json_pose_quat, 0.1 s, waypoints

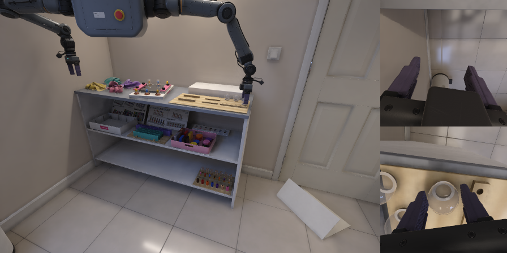R 83 -775 856, 0 0 -100, -100 7 0, 55. L 301 450 991, 0 0 -100, -53 -85 0, 76. Base. Camera -1108 -375 1239, 90 -2 -44, -2 -100 1
{"right": {"position": [0.083, -0.775, 0.856], "rotation": [0.000, -0.681, 0.733, 0.001], "gripper": 0.055}, "left": {"position": [0.301, 0.450, 0.991], "rotation": [0.001, -0.961, 0.277, 0.000], "gripper": 0.076}, "base": [0.000, 0.000, 0.000]}

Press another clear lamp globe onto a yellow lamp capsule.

{"right": {"rotation": [0.000, -0.681, 0.733, 0.000], "gripper": 0.015}, "left": {"rotation": [0.000, -0.961, 0.277, -0.002]}}
